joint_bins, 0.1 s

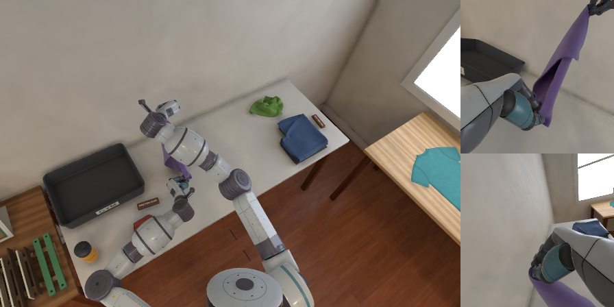R joints 136 7 -58 48 14 -102 122, 1067 -145 461, 74 -1 -67, -1 -100 1, 0, tips 22 47 153, 30 64 155, 6 58 154. L joints 116 31 -80 113 26 -72 137, 823 -109 142, 41 -69 -59, -86 -51 0, 0, tips 23 -45 154, 34 -61 155, 7 -59 153. Torso joints 273. Base. Camera 142 183 1546, 41 -36 -84, -55 -83 8

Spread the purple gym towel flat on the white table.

128 127 127 123 129 131 124 1 128 128 128 128 128 128 128 128 128 131 127 129 134 130 119 131 1 128 128 128 128 128 128 128 128 128 128 128 128 128
